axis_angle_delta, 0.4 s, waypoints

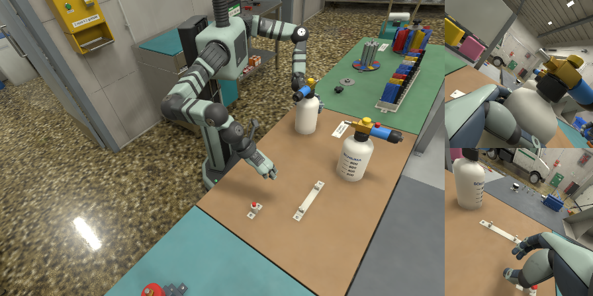R 408 -552 129, 4 34 -94, 88 -46 -13, 26, tips 13 20 104, 20 58 105, 5 58 105, -8 34 56. L 478 -144 126, -11 -99 1, -99 11 0, 81, tips 12 14 102, 17 -88 104, 3 -86 106, -11 -86 102. Base. Camera 561 -1065 760, -38 62 -68, 91 39 -15

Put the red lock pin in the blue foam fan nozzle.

right position: -3.5 -9.2 -1.2; rotation: -0.85 0.00 0.52 23.9; gripper: 2.6; thumb: 0.0 0.1 0.0; index: 0.0 0.0 0.0; middle: 0.0 0.0 0.0; ring: 0.0 0.0 0.0
left position: 0.0 0.0 0.0; rotation: 0.63 0.77 0.01 0.2; gripper: 7.3; thumb: 0.1 -2.6 0.5; index: -0.1 1.6 0.4; middle: 0.0 0.9 0.0; ring: 0.0 0.5 0.1
base: 0.0 0.0 0.0
